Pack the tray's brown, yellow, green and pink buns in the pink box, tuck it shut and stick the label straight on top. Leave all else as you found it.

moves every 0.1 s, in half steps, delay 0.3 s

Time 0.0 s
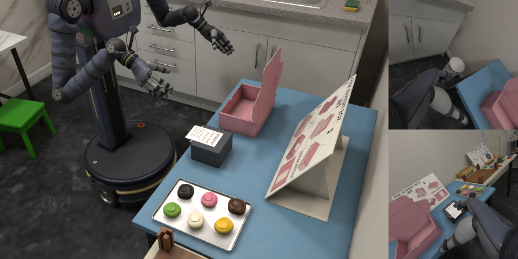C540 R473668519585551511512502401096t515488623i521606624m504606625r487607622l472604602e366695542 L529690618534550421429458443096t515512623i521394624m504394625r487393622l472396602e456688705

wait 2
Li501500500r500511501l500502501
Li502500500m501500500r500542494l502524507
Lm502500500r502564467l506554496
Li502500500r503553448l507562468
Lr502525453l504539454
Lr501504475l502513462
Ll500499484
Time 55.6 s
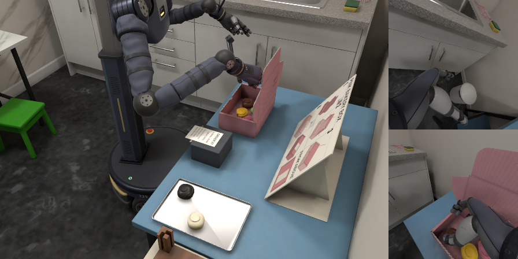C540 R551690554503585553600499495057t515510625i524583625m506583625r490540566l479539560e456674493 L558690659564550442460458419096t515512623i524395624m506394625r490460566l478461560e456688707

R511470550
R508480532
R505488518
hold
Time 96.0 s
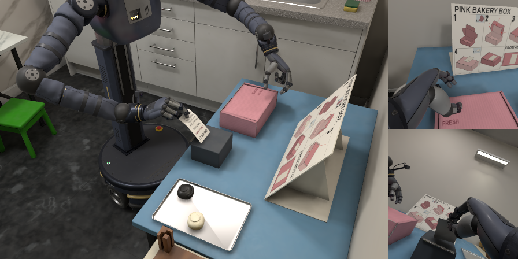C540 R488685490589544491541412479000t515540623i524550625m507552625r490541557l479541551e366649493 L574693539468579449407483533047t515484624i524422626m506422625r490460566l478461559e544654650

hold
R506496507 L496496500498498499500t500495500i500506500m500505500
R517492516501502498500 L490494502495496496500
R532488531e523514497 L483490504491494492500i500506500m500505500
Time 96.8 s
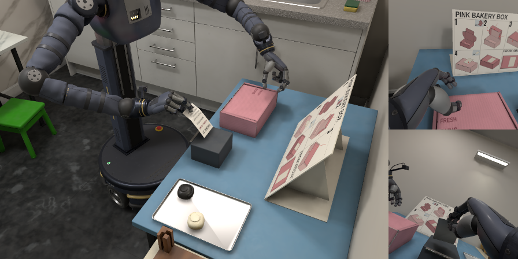C540 R493681494590543491540411478000t515540623i524551625m507552625r490543556l478542550e368650492 L571691539473578444405489530037t515480624i524428626m506427625r490460566l478461559e544655652

R583494569504506495500e587554516 L488492501492496494500t500496500i500506500m500505500
R582502571503506497500e593552523 L495496502t500496500i500506500m500505500
R582504573503504497500e591550531 Lt500496500i500507500m500505500
R577506573504504495500i498495498m499496499e590548539 Lt500495500i500506500m500505500
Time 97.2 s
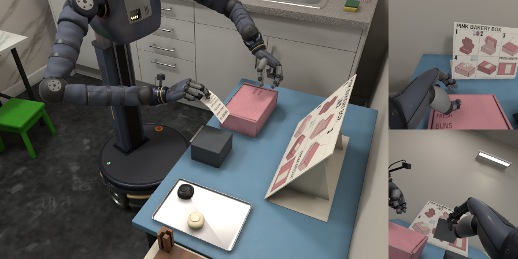C540 R509678509591540489537411473000t515540623i524551625m507552625r490543556l478542550e381660494 L567688539482575436403499525026t515476624i524435626m506433625r490460566l478461559e541658656

R573506573504504495500e587542545 Lt500495500i500507499m500505500
R563506567 Lt500495500i500507499m500505500
R552506556503502499500m500496498 Lt500495500m500505500
R534504537 Lt500495500m500505500
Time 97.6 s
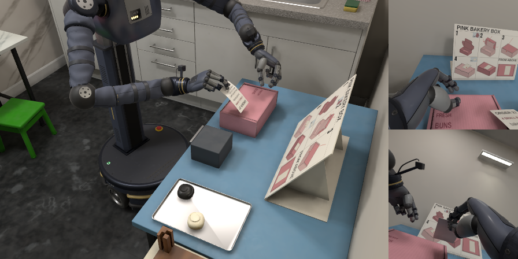C540 R527679524592538487533411469000t515540623i524551625m506553625r490543556l478542550e401671500 L567688540483574435403500525014t515470624i524443626m506440625r490460566l478461559e541659657

R519502521 Lt500495500m500505500
R509500510 Lt500495500i500501500m500505500
Lt500495500
Lt500495500
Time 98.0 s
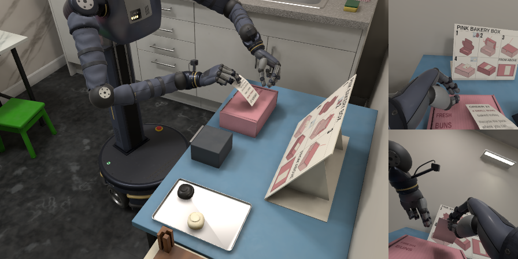C540 R537680535592538487532411468000t515540623i523551625m506552625r490543556l478542550e414677509 L567688540483574435403500525002t515465624i524449625m506446625r490460566l478461559e541659657

Lt500497499m500501499
R500500500 Lt501493497i499504499m500504498r500500498l501500499
R503502497 Lt501488495i498506498m500506497r500500497l501499497
R511506494499502502500 Lt501489496
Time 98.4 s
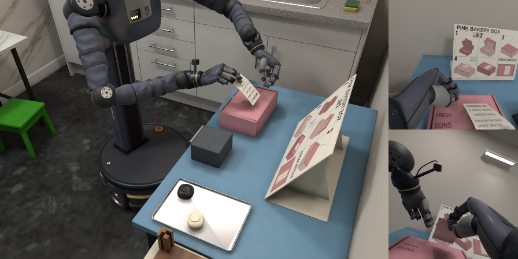C540 R538680536592538487532411468000t515540624i523551625m507552625r490543556l478542550e416677510 L567688540483574435403500525000t515460625i524449625m506449626r490460566l478461559e541659657

R521514492498502504500 Lt500497499i499502499m500501499r500500497l501499497
R526520490500502504500e522496505 L499500497r500500497l500500498
R520524489500502504500e517496505 L496502494l500500498
R511528494e509502508 L494504489r500499498
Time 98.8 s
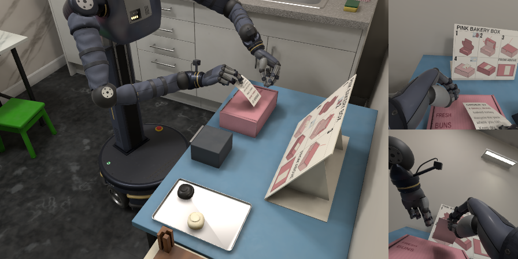C540 R539681535591538486533411468000t515540624i523551625m507552625r490543556l478542550e417678510 L567688540483574435403500525000t515458624i523450625m506451625r490460563l479460556e541659657

R500530500e502508510 L488508477
R492530503e497510507 L482510466
R489530504e495508507 L481512463
R489526504 L483512464
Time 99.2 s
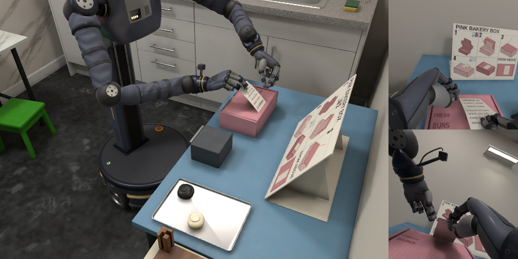C540 R543687533590541485534412468000t515540624i523551625m507552625r490543556l478542550e420677512 L566688538483574435403500525000t515459624i523450625m506450625r490460560l479460554e541659656

R488524508 L488508473
R487524510 L492504483l500500501
R486520507
R488518508 L498500499
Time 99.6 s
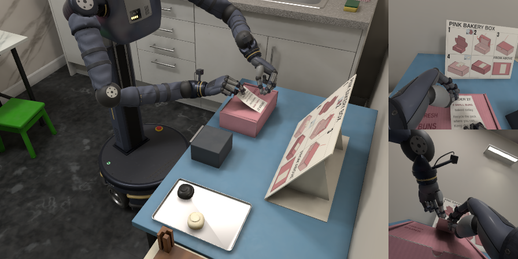C540 R541693534590540485534412468000t515540624i523551625m507552625r490543556l478542550e419679513 L562691530483574435403500525000t515459624i523450625m506450625r490459560l479460554e539663649

R491514505
R494508504
R497504501
hold
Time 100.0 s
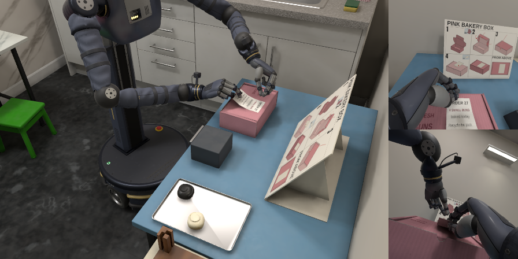C540 R538698536590541485534412468000t515540624i523551625m507552625r490543556l478542550e417681515 L561691529483574435403500525000t515459624i523450625m506450625r490459560l478460555e539663647

hold
L497504497
L494510493
L490518487
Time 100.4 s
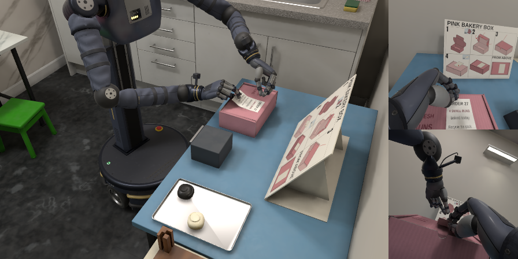C540 R538699536590541485534412468000t515540624i523551625m507552625r490543556l478542550e417681515 L561691529483574435403500525000t515459624i523450625m506450625r490459560l478460555e539663647

L488524482
L488526482
L489526486
L492522492
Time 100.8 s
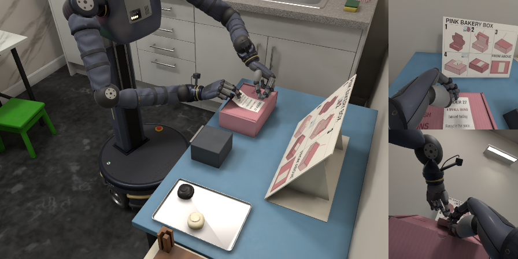C540 R538699536590541485534412468000t515540624i523551625m507552625r490543556l478542550e417681515 L560694527483574435403500525000t515459624i523450625m506450625r490459560l478460555e538665645

L496520498
L500512500
L500512500m500501500
hold
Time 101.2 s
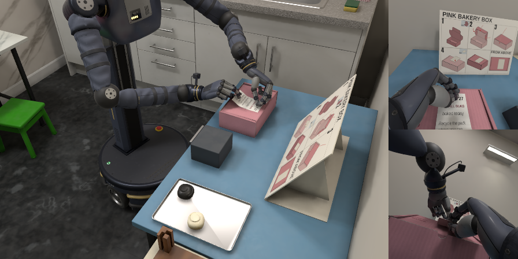C540 R538699536590541485534412468000t515540624i523551625m507552625r490543556l478542550e417681515 L558699524483574435403500525000t515459624i523450625m506450624r490459560l478460555e535668642

L499512502
hold
hold
R500500500t500503499i500498499m500498499
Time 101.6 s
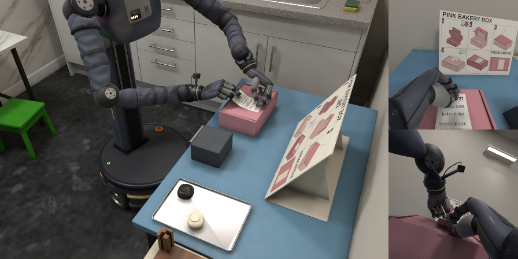C540 R538698536590541485534412468000t515540624i523551625m507552625r490543556l478542550e417681515 L558700524483574435403500525000t515459624i523450625m506451624r490459560l478460555e535668642

Rt501500500i500500501m500499500
R498500499t500498500i500502500m500502500
Rt500497500i500503500m500503500
Rt500496500i500507500m500504500
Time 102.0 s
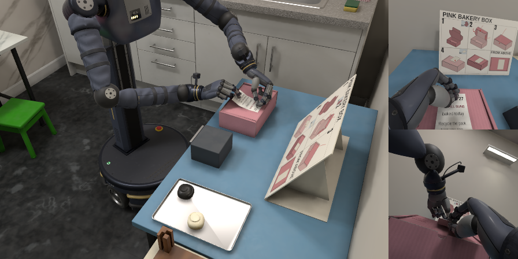C540 R538698536590540485534412468000t515540624i524551625m507552625r490543556l478542550e417681515 L558700524483574434403500525000t515459624i523450625m506451624r490459560l478460555e535668642

Rt500493500i501511500m500509500r500499502l500499501
Rt500492500i500509500r500497504l501498505
Rt501492500i500506499r500499505l500498504 Lt501497499
Rt501494501r500499503l501498506
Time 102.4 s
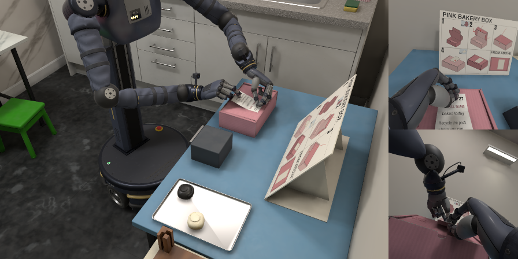C540 R537698536590541485534412468004t515536624i523554626m507556626r490543556l478542550e417681515 L558700524483574434403500525000t515459624i523450625m506451624r490459560l478460555e535668642

Rt501494501r500501504
R499502502i500501500l501500504
R499500502r500501503l500500502
R495498502r500500502l500500502
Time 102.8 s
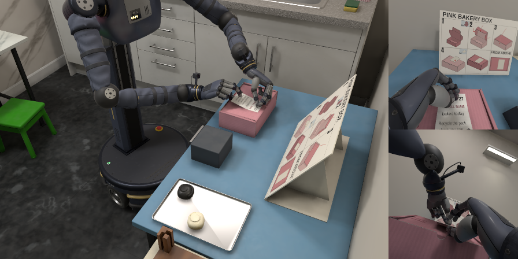C540 R538698536590540485534412468017t515530624i523561625m507563625r490541561l478539556e417681515 L558700524483574435403500525000t515459624i523450625m506451624r490459560l478460555e535668642

R492496503
R483494504
R471490507r500499501
R456486505t502500500
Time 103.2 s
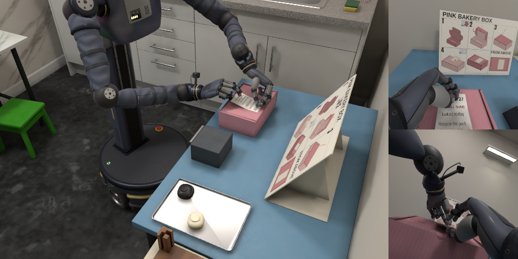C540 R537697536590541485534412468020t515527624i523562625m507563625r490542564l478539559e416681515 L558700524483574435403500525000t516460624i523450625m506452623r490459560l478460555e535668642

R446482498t502501500
R440476487t501502500r500499501e450486469
R439470475t500502500e444478463 Lm500498502e504494500
R438468466t500503500e439474465
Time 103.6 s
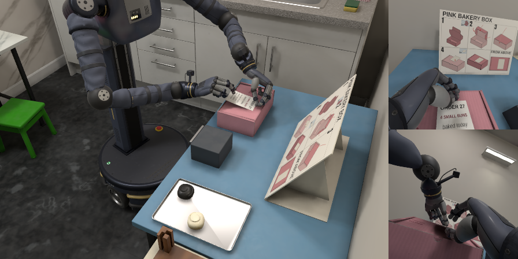C540 R530695537590541485534412468022t516525625i523562625m507563625r490541565l479539560e411681513 L558700524483574435403500525000t516460624i523450625m506453623r490459560l478460555e535668642

R441470465t499502500e440470467
R452474470t499502500
R469482480
R485492489t499501499
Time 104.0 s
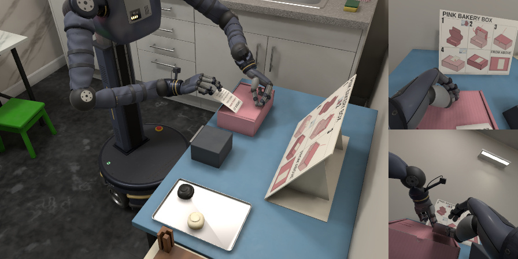C540 R516688531590541485534412468019t516528625i523562625m507563625r490540566l479539560e399677506 L558700524483574435403500525000t516460624i523450625m506453623r490459560l478460555e536667642

hold
hold
hold
hold
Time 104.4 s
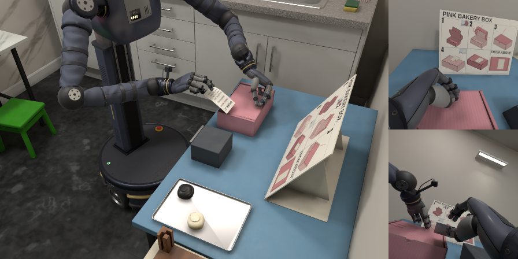C540 R510685528590541485534412468018t515530624i523562625m507563625r490540566l479539560e390673502 L558700524483574435403500525000t516460624i523450625m506453623r490459560l478460555e536667642

hold
Rt500500501
R502502496
hold
